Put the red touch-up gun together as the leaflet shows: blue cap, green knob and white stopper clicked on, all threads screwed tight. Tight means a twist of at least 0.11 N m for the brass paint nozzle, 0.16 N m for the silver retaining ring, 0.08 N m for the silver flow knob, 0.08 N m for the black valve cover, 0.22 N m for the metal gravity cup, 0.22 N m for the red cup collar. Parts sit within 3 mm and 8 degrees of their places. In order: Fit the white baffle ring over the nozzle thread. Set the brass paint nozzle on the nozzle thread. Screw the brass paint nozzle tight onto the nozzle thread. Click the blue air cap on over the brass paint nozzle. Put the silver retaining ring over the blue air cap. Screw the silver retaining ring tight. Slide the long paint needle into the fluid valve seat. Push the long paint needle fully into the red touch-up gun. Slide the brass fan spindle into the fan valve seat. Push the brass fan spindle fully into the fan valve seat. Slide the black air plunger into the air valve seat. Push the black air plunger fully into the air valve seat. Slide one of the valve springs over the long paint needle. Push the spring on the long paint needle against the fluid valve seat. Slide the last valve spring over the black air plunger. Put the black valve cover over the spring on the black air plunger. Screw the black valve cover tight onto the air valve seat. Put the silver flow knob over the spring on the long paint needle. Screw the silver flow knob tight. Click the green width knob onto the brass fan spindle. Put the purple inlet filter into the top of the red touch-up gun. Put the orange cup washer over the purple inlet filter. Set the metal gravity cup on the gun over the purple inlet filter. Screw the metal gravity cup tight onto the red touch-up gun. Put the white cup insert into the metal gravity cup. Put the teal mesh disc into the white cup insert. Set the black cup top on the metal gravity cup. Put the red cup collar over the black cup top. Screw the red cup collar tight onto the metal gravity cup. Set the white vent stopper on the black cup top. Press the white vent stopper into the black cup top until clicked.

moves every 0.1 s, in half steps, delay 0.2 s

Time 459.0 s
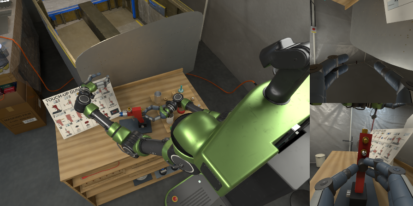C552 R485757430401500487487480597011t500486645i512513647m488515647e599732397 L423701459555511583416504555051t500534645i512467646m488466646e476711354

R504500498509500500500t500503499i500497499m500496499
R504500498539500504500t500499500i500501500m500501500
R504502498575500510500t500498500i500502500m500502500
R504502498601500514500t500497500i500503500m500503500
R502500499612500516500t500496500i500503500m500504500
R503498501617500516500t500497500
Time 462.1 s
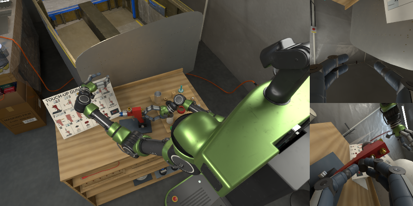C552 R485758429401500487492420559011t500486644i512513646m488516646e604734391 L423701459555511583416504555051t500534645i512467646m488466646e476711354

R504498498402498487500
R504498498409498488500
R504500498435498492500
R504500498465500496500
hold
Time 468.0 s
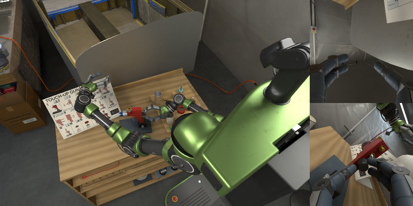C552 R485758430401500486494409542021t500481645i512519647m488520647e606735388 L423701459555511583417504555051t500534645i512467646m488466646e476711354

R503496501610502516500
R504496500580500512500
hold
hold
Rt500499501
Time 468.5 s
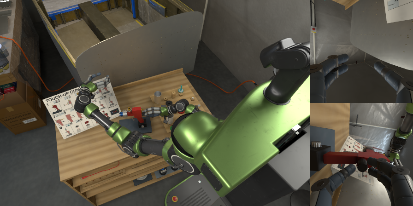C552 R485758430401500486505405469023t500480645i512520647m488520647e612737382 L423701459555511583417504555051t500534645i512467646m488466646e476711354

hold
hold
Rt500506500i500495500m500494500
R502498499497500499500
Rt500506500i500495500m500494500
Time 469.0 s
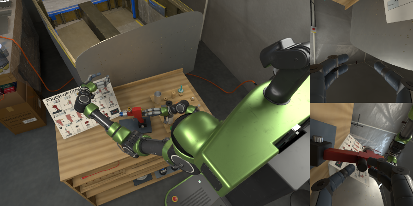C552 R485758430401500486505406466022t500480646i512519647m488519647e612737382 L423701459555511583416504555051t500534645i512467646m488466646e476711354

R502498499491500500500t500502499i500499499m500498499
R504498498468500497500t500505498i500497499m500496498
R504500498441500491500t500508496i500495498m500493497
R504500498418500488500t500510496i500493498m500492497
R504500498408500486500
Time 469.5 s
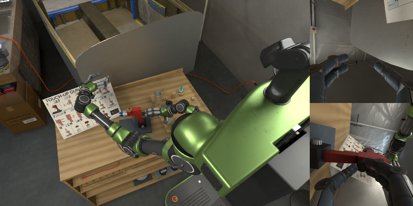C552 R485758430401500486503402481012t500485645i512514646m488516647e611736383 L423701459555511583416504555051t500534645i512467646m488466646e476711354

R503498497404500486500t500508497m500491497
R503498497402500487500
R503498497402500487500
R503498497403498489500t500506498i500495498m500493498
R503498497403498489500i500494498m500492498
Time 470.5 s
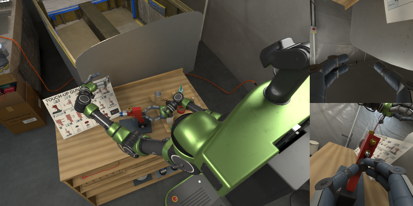C552 R485757429401500486487464592011t500487644i512514646m488515647e600732396 L423701459555511583416504555051t500534645i512467646m488466646e476711354

R504500498488500499500
hold
hold
hold
Rt500503499i500496499m500496499
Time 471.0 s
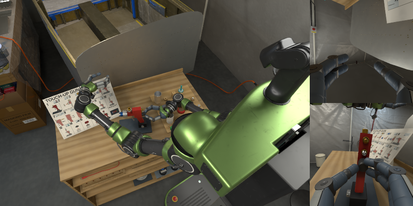C552 R485757429401500486487480597011t500487644i512514646m488515647e599732397 L423701459555511583416504555051t500534645i512467646m488466646e476711354

R503500497510500502500t500500501i500499500m500500501
R504502498544500506500t500498500i500502500m500502500
R504502498579500511500t500497500i500503500m500503500
R504500498575500510500t500496499i500503499m500503499
R502498499547500507500t500497500
hold
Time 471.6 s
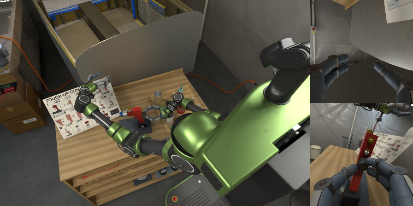C552 R485758429401500486488449585017t500483645i512518647m488518647e601733394 L423701459555511583417504555051t500534645i512467646m488466646e476711354

R502498499i500501500m500501500
Rt500499500
Rt500498501i500501501
R502498499i500501501
R497496499
R494496501t500499500
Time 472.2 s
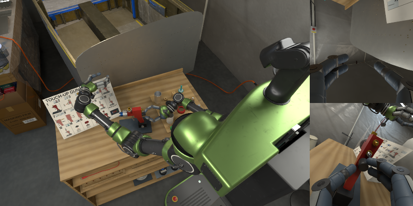C552 R485758429401500486489443581021t500481645i512519646m488520647e602733394 L423701459555511583416504555051t500534645i512467646m488466646e476711354

hold
hold
hold
hold
R504498498t500505500i500495500m500495500
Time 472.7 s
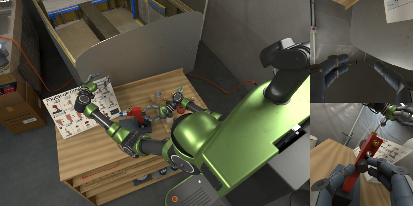C552 R484757430401500486489443581023t500479645i512519647m488520647e601733394 L423701459555511583416504555051t500534645i512467646m488466646e476711354

R504498498497500499500
Rt500505500i500494500m500495500
R502498499493500499500i500498500m500498500
R501498497474500496500t500504498i500497498m500497498
R503498497449500494500t500508496i500494497m500493497
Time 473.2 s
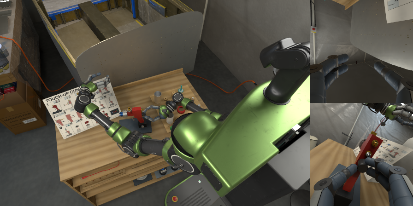C552 R484757430401500486489444582014t500484646i512515647m488516647e601733394 L423701459555511583416504555051t500534645i512467646m488466646e476711354

R504498498430500490500t500511495i500491496m500491496
R504496498421500489500t500509496i500492497
R504496498418500488500t500509497i500491497m500490497
R504496498421500489500
R504498500442500493500t500511496i500490497m500489497
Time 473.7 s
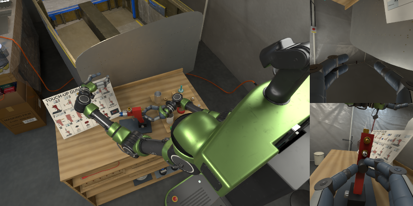C552 R484757429401500487487487598011t500486644i512514646m488515646e598731397 L422701459555511583416504555051t500534645i512467646m488466646e476711354

Rt500513495i500489496m500488496
Rt500511495i500491496m500490496
Rt500510496i500492497m500491497
Rt500509497m500492497
hold
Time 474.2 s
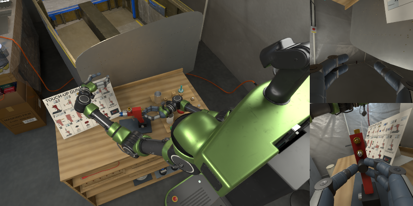C552 R484757429401500487487513598011t500486645i512514646m488514646e597731398 L423701459555511583416504555051t500534645i512467646m488466646e476711354

Rt500505499i500496499m500496499
R504498498503500501500t500501500i500499500m500499500
R504498498523500503500t500499500i500501500m500502500
R504500498561500508500t500498500i500503500m500503500
R502500499596500514500t500497499i500503499m500503499
R502500499617500516500
R502498499602500513500m500502500
R504498498565500508500t500499500i500501500
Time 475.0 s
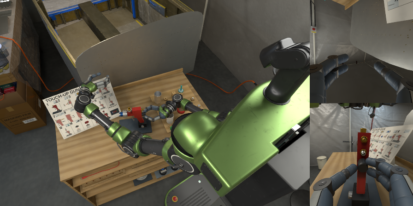C552 R484757429401500487488468594018t500482644i512517646m488518646e599732396 L423701459555511583417504555051t500534645i512467646m488466646e476711354

Rt500498501i500502501
Rm500501500
hold
hold
hold
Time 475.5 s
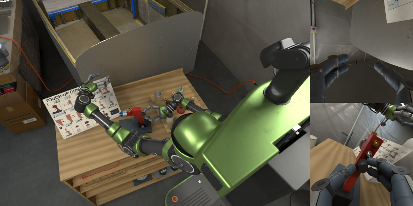C552 R484757429401500487489443581021t500480645i512519646m488519646e601733394 L423701459555511583416504555051t500534645i512467646m488466646e476711354

hold
hold
Rt500504500i500495500m500496500
R503498501498500501500
Rt500504500i500495500m500496500
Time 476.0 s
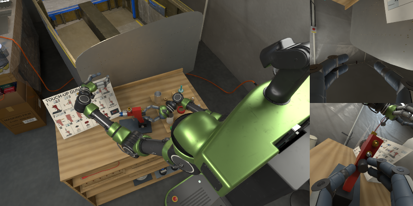C552 R484757429401500487489443581021t500481645i512519647m488519646e601733394 L423701459555511583416504555051t500534645i512467646m488466646e476711354

R502498499493500499500t500504500i500495500m500496500
R504498498472500497500t500499500i500499500m500498500
R504498498448500492500t500506498i500495498m500496499
R504498498430498490500t500512495i500491496m500491497
R502498499421498489500t500517492i500487494m500487494
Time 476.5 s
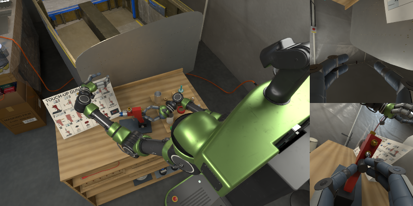C552 R484757429401500487488454588014t500484645i512514647m488516647e601733395 L423701459555511583416504555051t500534645i512467646m488466646e476711354

R504498498419500490500t500515493i500488495
R504498498421500489500i500487495m500487494
R504498498444500492500m500487496
hold
hold
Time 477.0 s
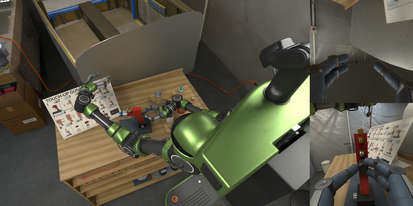C552 R484757429401500486487508599010t500486644i512513646m488515646e597731398 L423701459555511583416504555051t500534645i512467646m488466646e476711354

hold
R504498498498500501500
hold
hold
hold
R504500498503500501500t500507497i500494498m500493497
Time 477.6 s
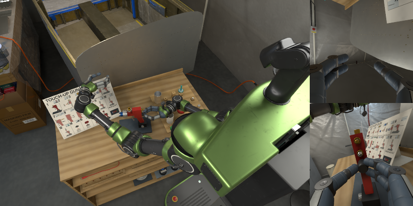C552 R484757429401500487487513598010t500486644i512513646m488515646e597731398 L423701459555511583416504555051t500534645i512467646m488466646e476711354

R504500498509500500500t500499500i500499500m500499500
R504500498542500505500t500499500i500501500m500501500
R504500498579500511500t500498500i500503500m500503500
R502500499608500515500t500497500i500503500m500504500
R503500501615500517500
R503498501584500511500i500501499
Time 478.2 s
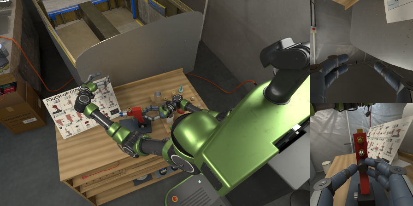C552 R484757429401500487487485598015t500484645i512517647m488517647e599732397 L423701459555511583417504555051t500534645i512467646m488466646e476711354

R504498500546500506500t500499500i500502500
Rt500499500
Rt500498501
hold
hold
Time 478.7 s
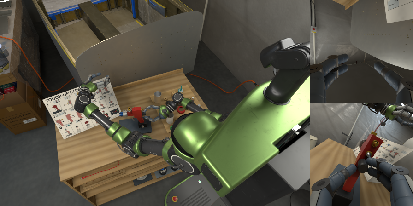C552 R484757429401500487489443581020t500481645i512519646m488519647e601733394 L423701459555511583416504555051t500534645i512467646m488466646e476711354

hold
Rt500502500i500498500m500497500
R502498499498500501500t500505500i500495500m500495500
R502498499497500499500t500505500m500495500
R502498499493500499500t500505500i500495500m500494500
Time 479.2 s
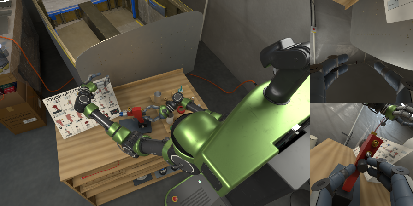C552 R484757429401500487489443581020t500481646i512518647m488518647e601733394 L423701459555511583416504555051t500534645i512467646m488466646e476711354

R504498498472500497500t500502499i500499499m500498499
R504498498449500494500t500506497i500496498m500495497
R504498498430500490500t500510495i500493497m500491496
R502496499421498489500t500511495i500492497m500490496
R504496498418498488500t500510496i500492497
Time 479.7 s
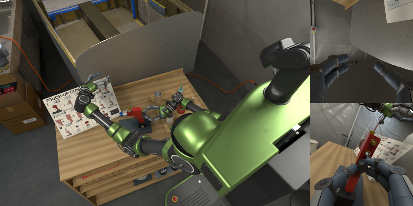C552 R484757429401500487488459590012t500485645i512515646m488515646e600732396 L423701459555511583416504555051t500534645i512467646m488466646e476711354

R504496498422500491500t500510496i500492497
R504498498444500492500t500509497
R504498498
hold
R504498498498500501500
